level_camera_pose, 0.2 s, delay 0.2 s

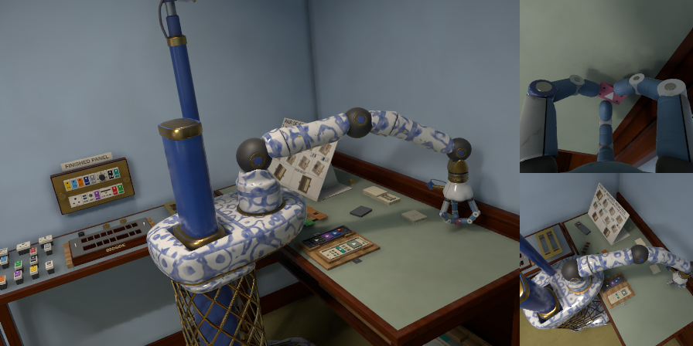R 563 735 1330, 1 100 -1, 95 0 30, 22, tips 0 -18 132, 17 9 132, -18 9 133. Base. Camera 760, -4 34 94, 99 13 0
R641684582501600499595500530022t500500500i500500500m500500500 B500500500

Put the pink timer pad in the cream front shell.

R640681582501600499596500529007t500501499i495498497m505498498
